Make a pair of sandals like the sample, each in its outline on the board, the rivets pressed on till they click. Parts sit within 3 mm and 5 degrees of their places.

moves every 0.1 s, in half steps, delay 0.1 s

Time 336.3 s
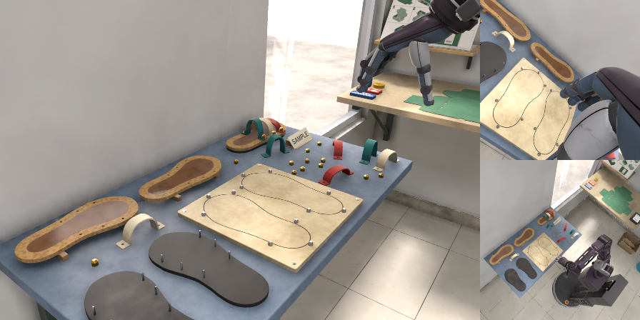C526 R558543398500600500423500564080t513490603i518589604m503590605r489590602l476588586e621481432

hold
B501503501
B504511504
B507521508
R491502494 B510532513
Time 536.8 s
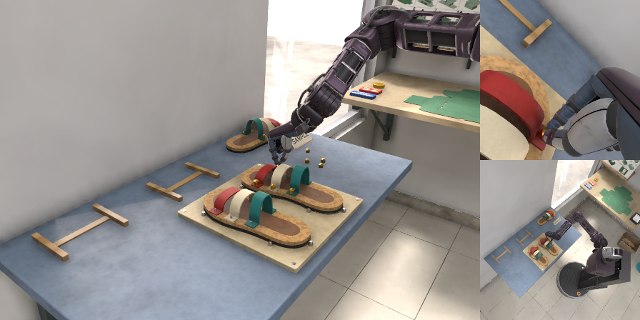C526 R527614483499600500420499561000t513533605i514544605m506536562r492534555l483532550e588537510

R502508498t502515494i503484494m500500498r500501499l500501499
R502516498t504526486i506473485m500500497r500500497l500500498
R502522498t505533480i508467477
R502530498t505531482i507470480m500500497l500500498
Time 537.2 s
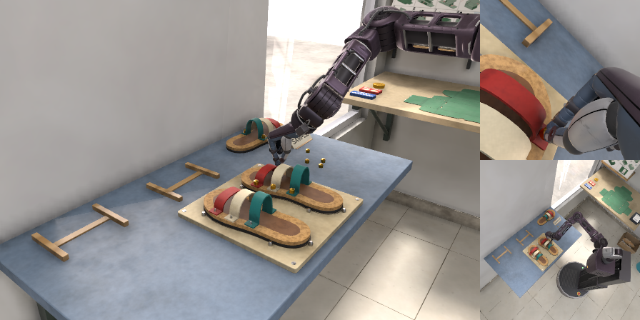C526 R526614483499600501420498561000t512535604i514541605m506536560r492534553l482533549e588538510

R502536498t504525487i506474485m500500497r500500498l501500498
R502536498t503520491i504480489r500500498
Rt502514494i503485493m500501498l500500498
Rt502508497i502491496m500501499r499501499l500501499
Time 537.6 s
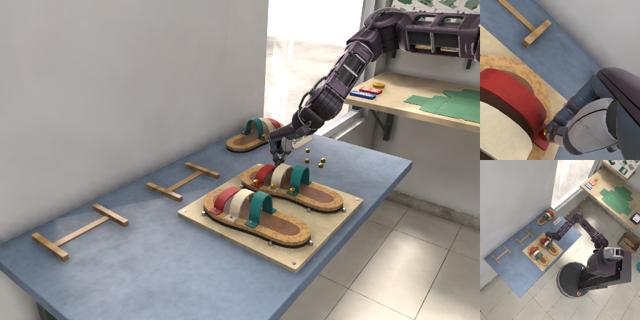C526 R526615483497600501421497561000t512535604i514542605m506536557r492534551l483533546e588538510

Rt502507498i502492497m500500501r499501500
Rm500500502r500501501l500500501
R502524500i501491497m500500502
R502502500r500500501l500500501
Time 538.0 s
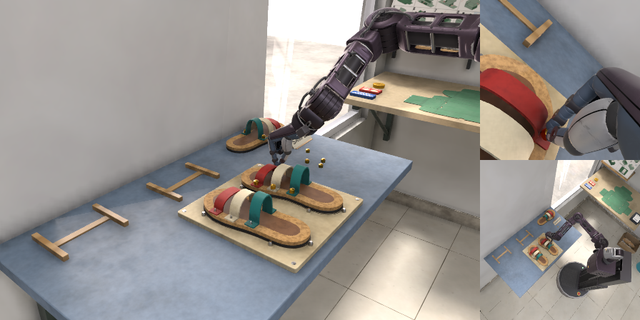C526 R527615482498600501420498561000t511536604i515544606m506537557r492534551l482533546e588538509

R506492506t502504499i500492497m500500501r500500501l500500501e506488506
R515492509t502498500i499501500m500500502r500500502l500500501e511490509
R527496516t502490500i498514501m500500504l500499502e519492517
R540502523t502489500i498517501r500500502
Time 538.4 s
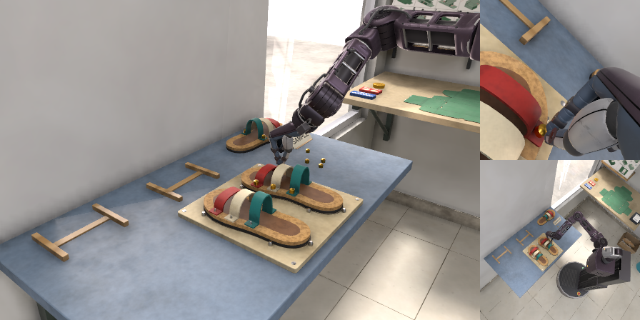C526 R529614485499600501420499560000t512531604i514545606m506537560r492534553l482533548e590536512

R548506535500502500500i498512499
R555510540t500495500i499505499r500500502l500500501
R553514539
R544512531
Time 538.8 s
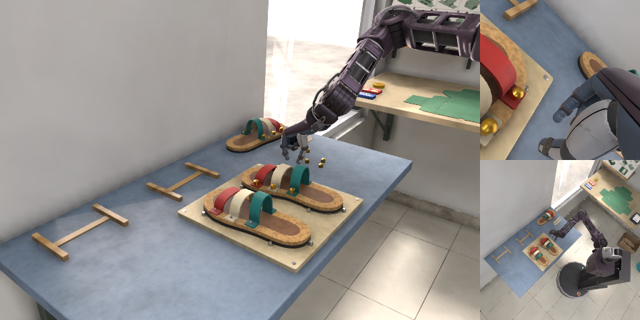C526 R538616492499600500421499561011t513523604i513556605m506537562r492534555l482532549e598537517

R532510522
R521508515r500499500e529510514
R513506507e521514509
R506502502e510510503
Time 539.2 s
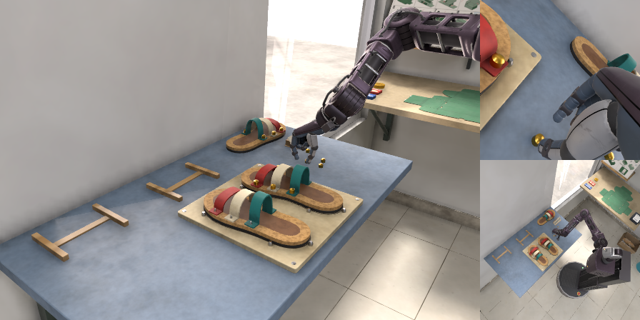C526 R544618497499600500421499561011t513522604i513556605m506537562r492534555l482532550e606539521

Re504504502
hold
hold
R500508498
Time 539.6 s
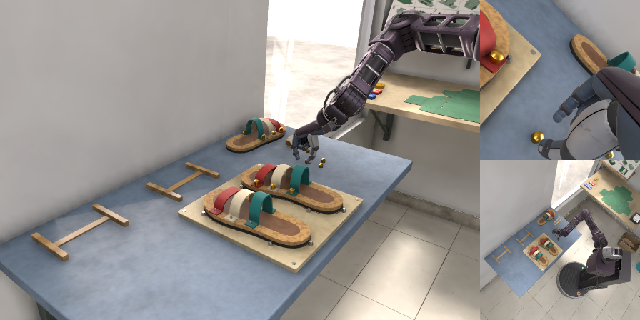C526 R544618497500600500421499561012t513522604i513556605m506537562r492533555l482532550e607540522

R500520498502500502500
R500526498
R500526498t499505500i500495500
R502520498
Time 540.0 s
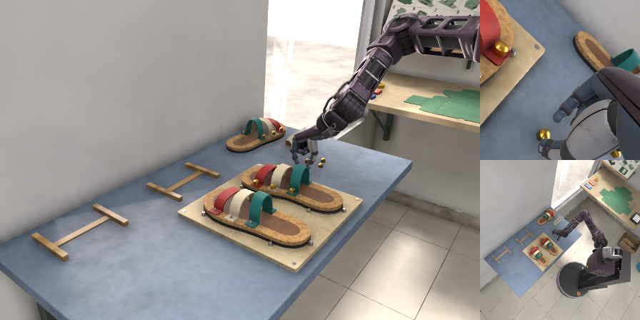C526 R544623497499600501421498561010t513523604i513555605m506537562r492533555l482532550e606542521

R502514498t500504500i501495500
Rt500504500i500495500
Rt501504500i501495500
Rt501504500i501495500
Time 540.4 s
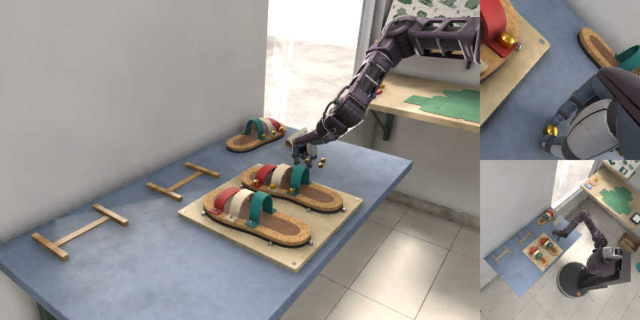C526 R545624497499600501421498561003t512527605i513550606m506537562r492533555l482532550e605543521

Rt501503499i501496499
Rt501504498i500496498m500500498r500500498l501501499
Rt501507498i501493498m500500497l501501498
Ri501494499r500500498
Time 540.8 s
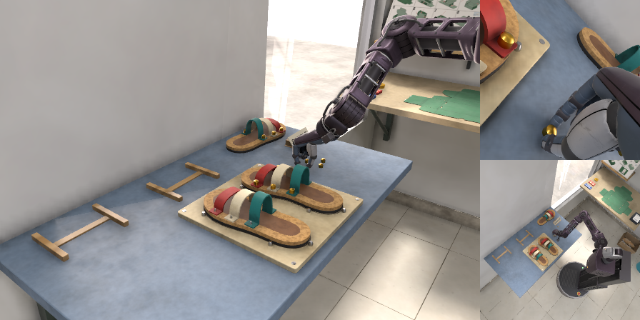C526 R544624497499600501421498561003t512527604i513549605m506537561r492533554l482533549e605543521

R498494498m500500497r500500498l500500498
R498478496e500484502
R489456487
R478438471r499501499
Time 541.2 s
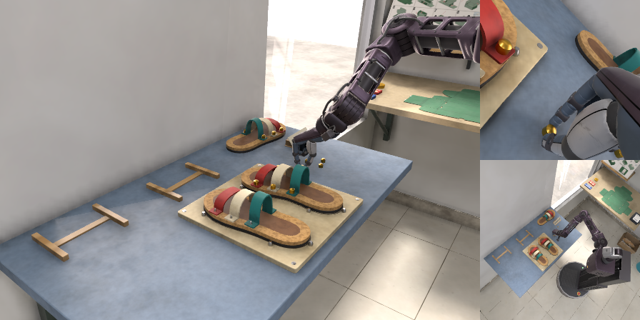C526 R543620496499600501421498561002t512528604i514549606m506537558r492533552l482533547e605541521

R459430453
R444436438500502500500
R431446424e425476453
R424460417e416478437
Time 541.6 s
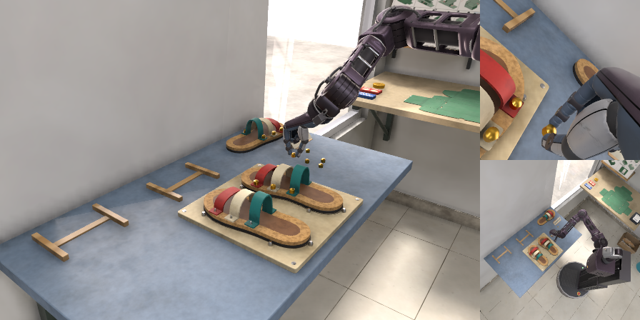C526 R535608486499600501421498562002t512528604i514549606m506537558r491534551l482533547e599537517

R420474413
R422486413
R424500415
R426510419e430498408
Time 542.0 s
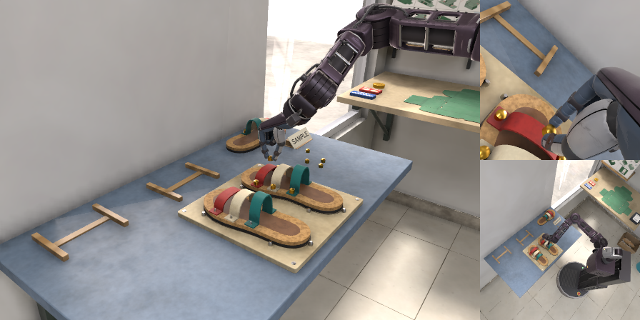C526 R518604469499600501422499562002t512528604i514549606m506537558r491534551l482533547e581535503

R437524428e442506410
R452532445e459520429
R472538464
R485532483
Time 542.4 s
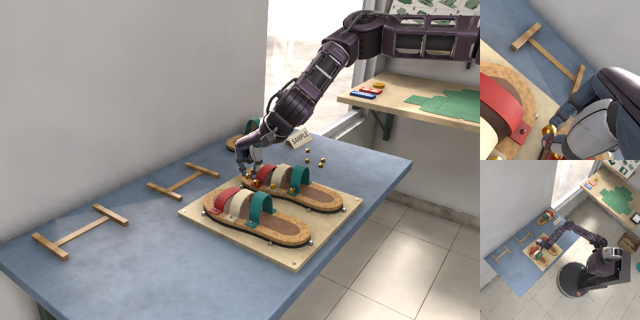C526 R505610455499600501422499562002t512528604i514549606m506537558r491534551l482533547e569538484

R495522492
hold
hold
hold
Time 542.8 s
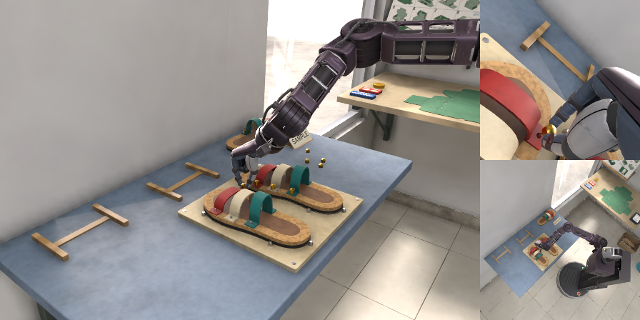C526 R504613454499600501421498562002t512528604i514549606m506537558r491534551l482533547e568541482

R502502498
R502506498500502500500
R502508496
R502508496
R502508498
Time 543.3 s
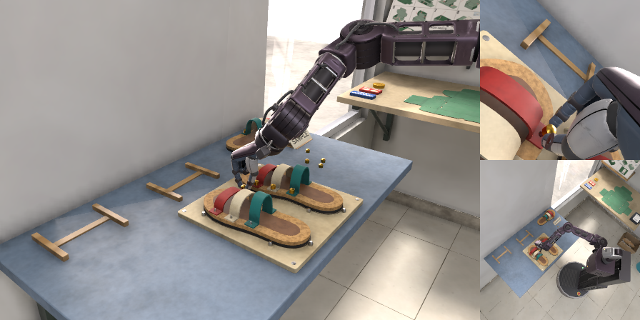C526 R504615454499600501422498563002t512528604i514549606m506537558r491534551l482533547e568541482

R502508498
R502506498
hold
hold
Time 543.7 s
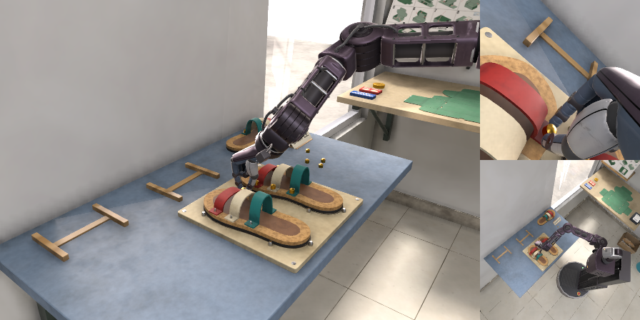C526 R505616454499600501422498563002t512528604i514549606m506537558r491534551l482533547e568543481

Rt501503500i500497499
Rt500499500i500500501
Rt500498500i500502500
Rt500496500i500504500
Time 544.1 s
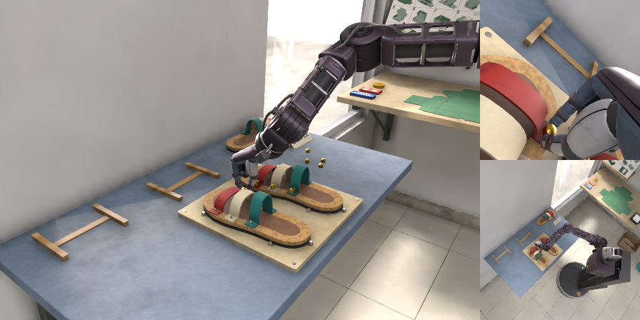C526 R505616454499600501422498563004t512527605i513550607m506537558r491534551l482533547e568543481

Ri500504499
Rt500499500
Rt500501500i499503500m500500501r500500501l500500501
Ri499501500m500500502r500500502
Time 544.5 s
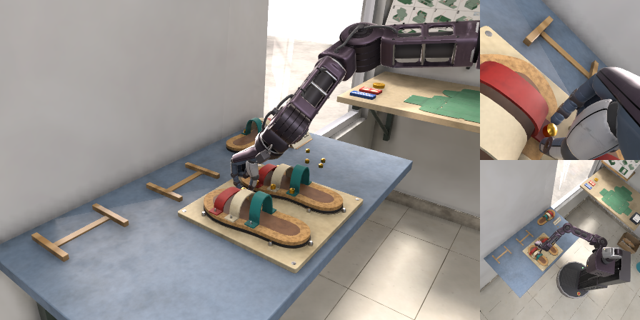C526 R505617454499600501422498563008t512524605i513554606m506537558r491534552l482533547e568543481

R502492498r500499502l500499502
R502482496m500500502r500500502
R502480496t500506500i501493500m499500503r500500503l500500502
Rr500500502
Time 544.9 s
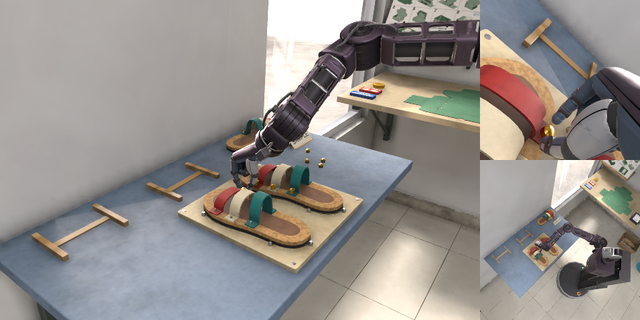C526 R505615454499600501422498563007t512525605i513554606m506537560r491534554l482532549e568542482

R500494498t500506499i501492499
Rt500506500i501492499m500500501
R502500498t500505500
R502506498t500505500
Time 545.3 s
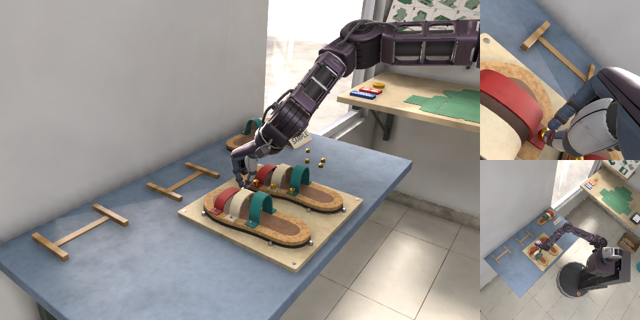C526 R504614454499600501422498563000t512533605i514544606m505537562r491533555l482533550e568541482

R502512498t501506498i501494498l501500500
R502520498t502516493i503484493m500500498r500501498l501500499
R502528500t504526487i505474486m500500497r500500497l501500498
R502534500t506534479i508466477
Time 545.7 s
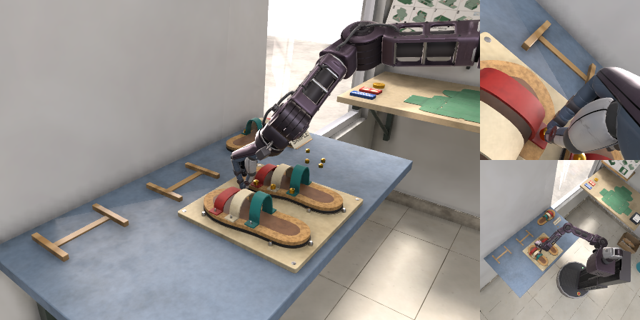C526 R504615454498600501422497563000t512535604i514542605m505537561r491534554l482533549e568542481

R502536500t505531483i507469481m500500497r500500498l500500498
R502536500t504526487i505474485r500500498l500500498
Rt503521491i504479490m500500497r500500498
Rt503515494i503485493r500501498l500501498
Rt502509497i501491496l500501499
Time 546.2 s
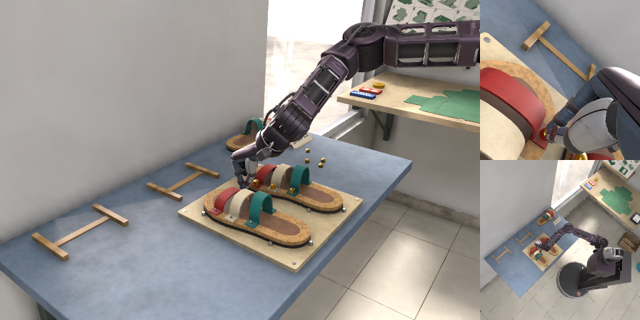C526 R504615454497600501422497563000t511535604i514541605m505537557r492534551l482533546e568543481

R502532500t502508497i501492497m500500501r500501500l500500501
R502514500e498496496
R504494502t503509497m500500502r500500501
R506478506t502504499i501496499m500500502r500500502l501500501
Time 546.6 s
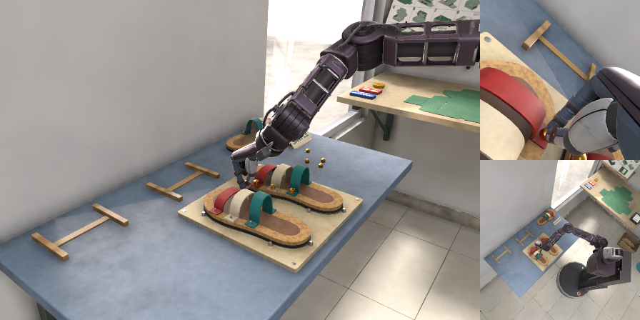C526 R504614454498600501422498563000t511535604i514542605m505537558r492535551l482533547e568541481

R515462513t501495500i499506500m500500503r500499503l500500501
R534454536t501488500i498514500m500500504r500499504l500500501
R554456559t501489500i498516501l500500501
R570466582i499510499l500500501
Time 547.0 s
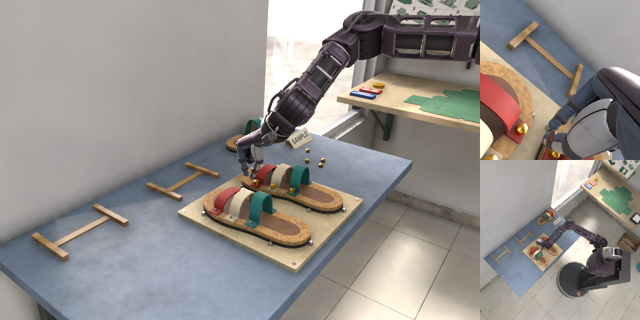C526 R510606461498600501422498563006t512525604i513553606m505537562r492533555l482533548e573535492

R578478593l500500501e570470594
R581490597l500500501e580478591
R583500597500498500500e588490584
R583508597
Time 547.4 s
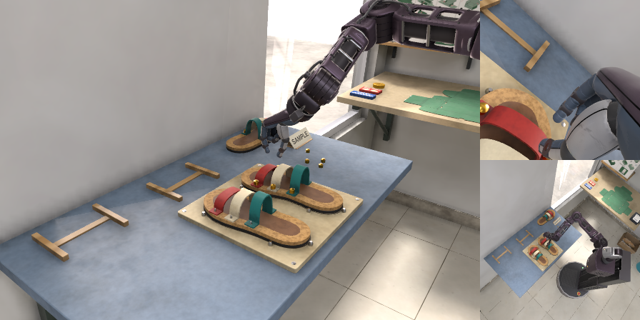C526 R527604481498600501422498562011t513522604i513556605m505537562r492533555l482533549e589531511

R582516595l501499501
R578524593
R574534587
R561542570
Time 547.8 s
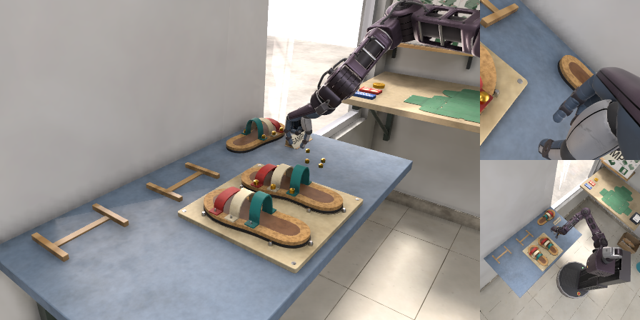C526 R543609501498600501421498562012t513522604i513556605m505537562r492533556l482532550e610535523

R546544553
R526540532
R513534515e514520503
R504520502e504518500
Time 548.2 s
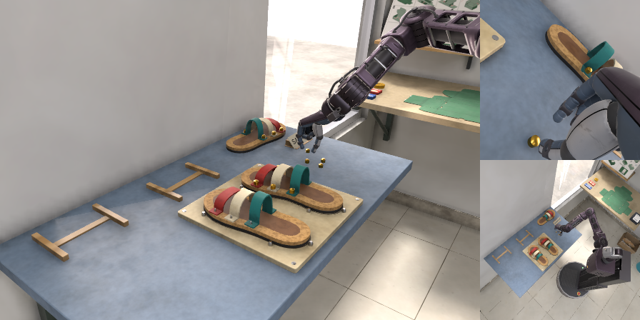C526 R549617509498600501421498562012t513522604i513556605m505537562r492533556l482532550e618539526

hold
hold
R500498498
hold
R500504498
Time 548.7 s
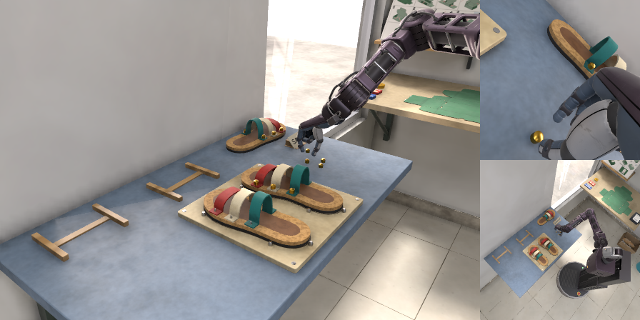C526 R549618509498600501421498562012t513522604i513556605m505537562r492533556l482532550e618540526

R500514498
R500522498500498498500
R500524498
R500522498t500505500i500495500
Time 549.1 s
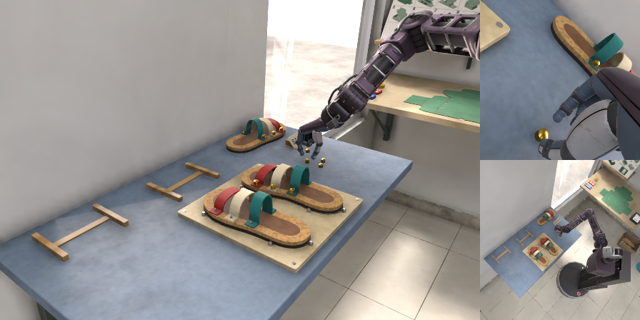C526 R549622509499600501421499561012t513522604i513556605m505537562r492533556l482532550e616541525

R500516496
R500510498i501495500
R500504498t500504500i501494500
Rt500504500
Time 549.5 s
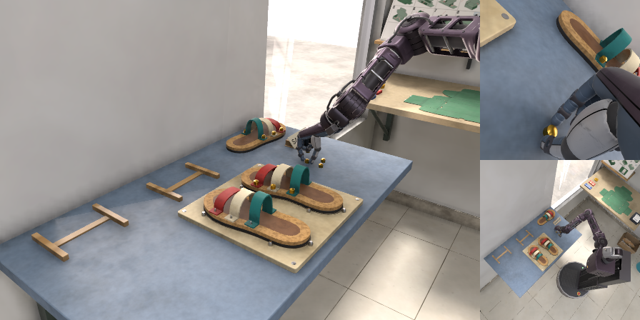C526 R549624509499600501421499561005t513526605i513551606m505537562r492533556l482532550e615542525

R500502498502500500500t500505500i500494500
Rt500503499i500496499
Rt501505498i501494498m500500498r500501498l500501499
Rm500500497r500500498l500500498
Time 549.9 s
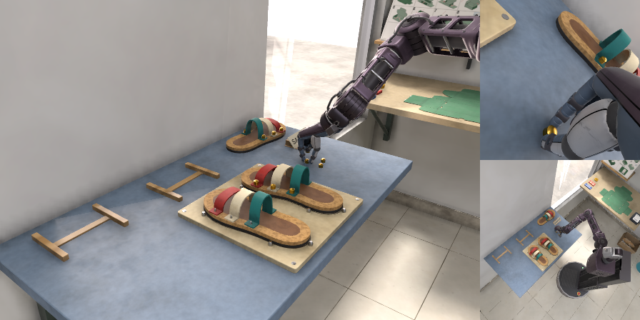C526 R549624509499600501421498561003t512527605i513548606m505537562r492534555l482533550e615542525

R500500498t501508498i501493498r500500497l500500498
R498484494m500500497l500500498
R493464486
R476446468
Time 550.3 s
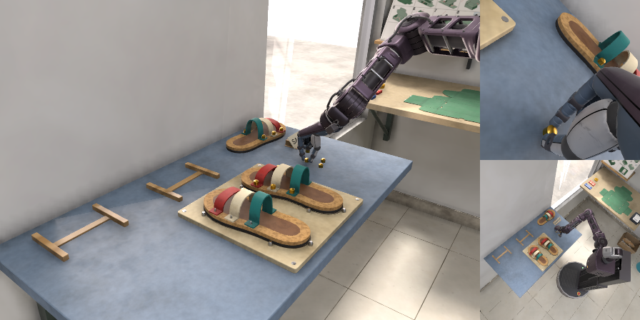C526 R548621508499600501421498561002t513528605i513548606m505537558r492534552l482533547e615541525

R458436445r500501499l500501499e457472487
R439440424
R428450411
R423462403
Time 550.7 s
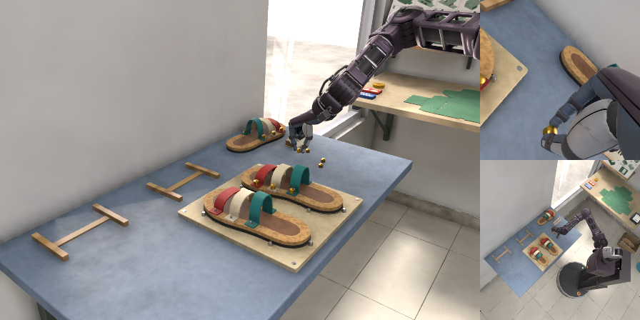C526 R539610497499600502421498561002t513528605i513548606m505537558r492534552l482534546e607537522

R423470401
R421478401e405490426
R421482399
R421486399
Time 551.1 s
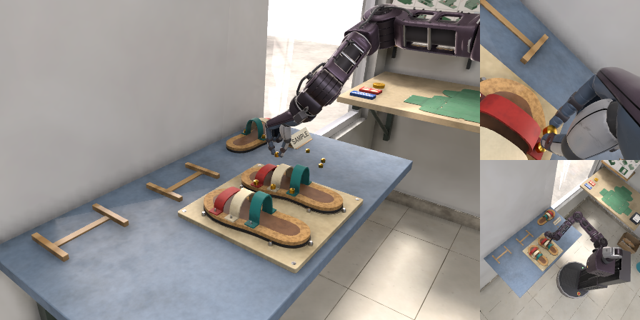C526 R520604474499600502421499561002t513528605i513548606m505537558r492534552l482534546e583535505

R421492397
R421498399
R421504399500502502500
R423512403e445488369
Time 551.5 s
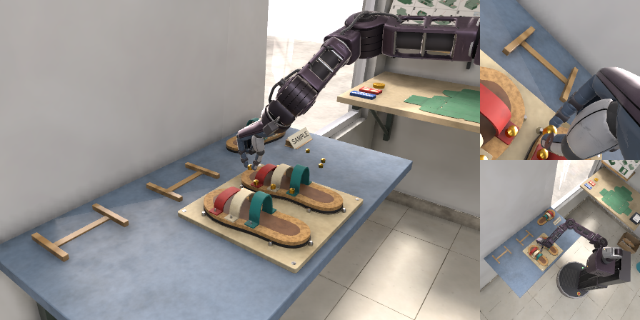C526 R504604453500600502421499562002t513528605i513548606m505537558r492534552l482534546e569539484

R428518405
R437520420
R454532437
R472534464
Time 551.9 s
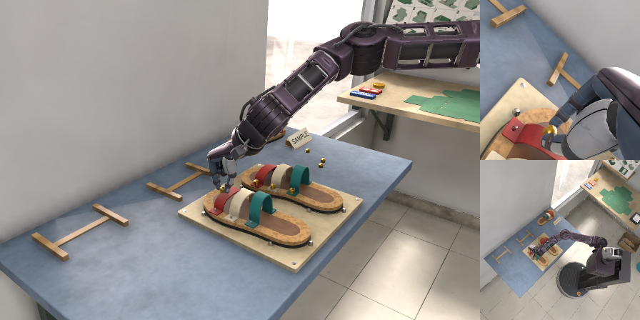C526 R490609436500600501422499562002t513528605i513548606m505537558r492534552l482534546e562543458

R487530483
R496518496
hold
hold
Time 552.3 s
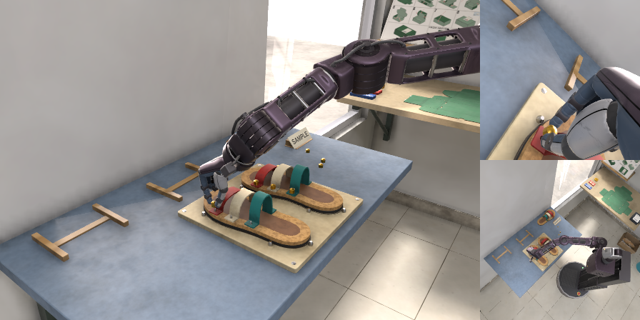C526 R488613434499600502422498562002t513528605i513548606m505537558r492534552l482534546e563547453

Rt499506499i501492498m500500499r500500499
hold
hold
R504500502
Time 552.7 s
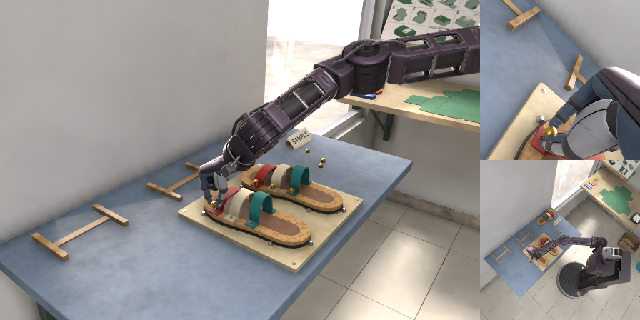C526 R488613434499600502422498562002t511527605i513548606m505537557r492534551l482534546e563547453

R506502502498500500500t502507498i501494498
R504506502
R502508500
R502508498
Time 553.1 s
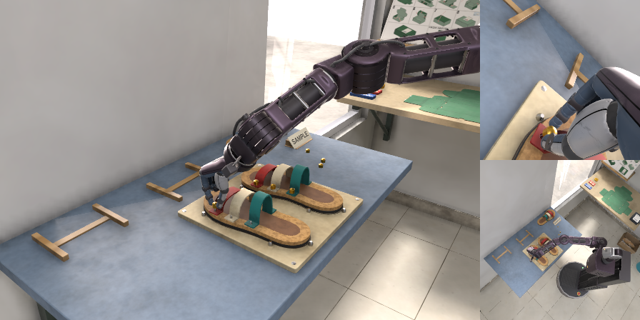C526 R489615435499600500422499562002t512527605i513548606m505537557r492534551l482534546e563548454

R502508498
R502508498
hold
R502502500
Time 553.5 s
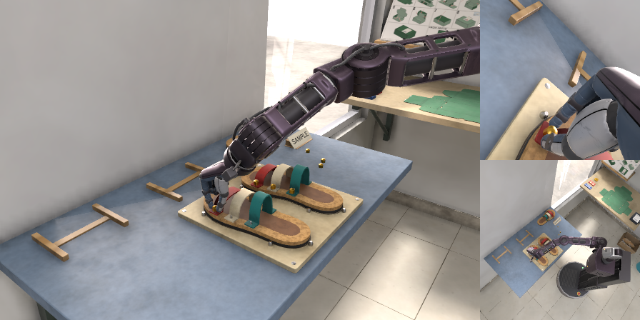C526 R489616435499600501422499562002t512528605i513548606m505537557r492534551l482534546e563549453

hold
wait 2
Rt500504499i500497499
Rt500501500i500500501
R502500498t500498500i500502500
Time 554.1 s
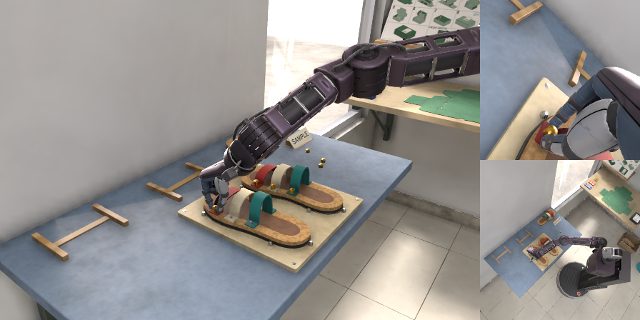C526 R489616435499600501421499562003t512527605i513548606m505537557r492534551l482534546e563549453

Rt500496500i499504500
Rt500495500i499504499
Rt500497500i499505500m500500501r500500501
Rt501501500i500503500m500500502r500500502l500500501
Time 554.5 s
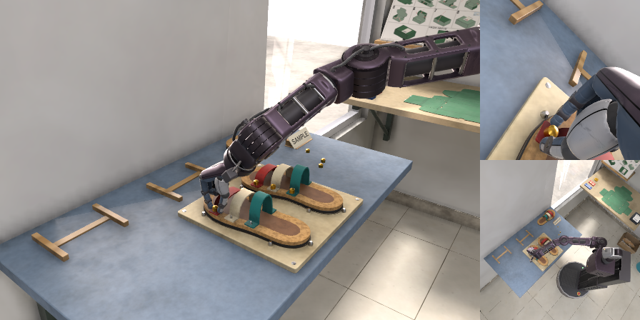C526 R489616435499600501421499562009t512523605i513552606m505537557r492534551l482534546e563549453

Ri500501500r500500503
R502492500i500500499m500500502r500500502l500500501
R504482500t500502499m500500502r500500502l500500501
R504480498t500507500i501494500m500500503r500500502l501499503
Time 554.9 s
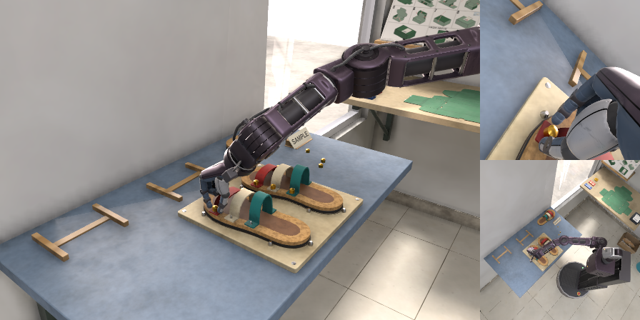C526 R489616435499600501422499562008t513524605i513553605m505537560r492534554l482534547e563548454

Rt500506500i501496500
R502496498t500505500i501494500l500499502
Rt500506500i500494500
Rt500505500i500495500
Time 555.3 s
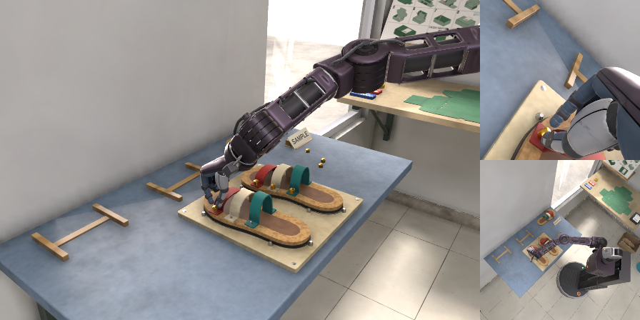C526 R489613435499600501422499562000t513531605i514548606m505537562r492534555l482533550e563547455

Rt500505500i501495499
R502502498t501510496i502489496l500500499
R502506498t502521490i504478490m500500497r500500498l501500498
R502512498t501514494i502485494
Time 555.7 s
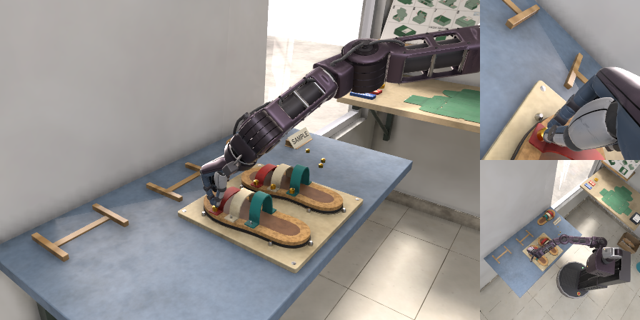C526 R489614435499600501422499562000t513535605i514544606m505537562r492534555l482533550e563547455

R502520498t503523489i505476488r500500498l501500498
R502526500t505531482i506468479m500500497r500500498l501500498
R502534500t505526486i504473484r500500498l500500498
R502536502t505522490i504478488m500500497r500500498l500500498
